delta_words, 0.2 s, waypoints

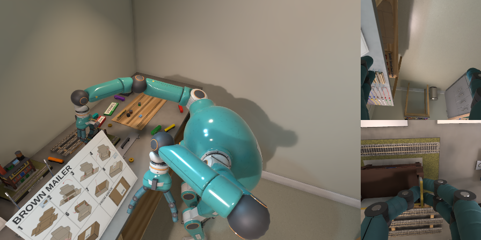R -413 756 746, -3 100 -8, -32 -9 -94, 0, tips 0 -7 145, 12 7 146, -12 6 147. L -47 659 333, -9 88 -47, 98 -1 -20, 126, tips 0 75 145, 12 -74 147, -12 -74 147. Base. Camera 866, 4 63 78, 100 -6 0

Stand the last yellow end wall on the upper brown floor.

R down 11t500513493i500489495m500488494 L right 0 B500500500
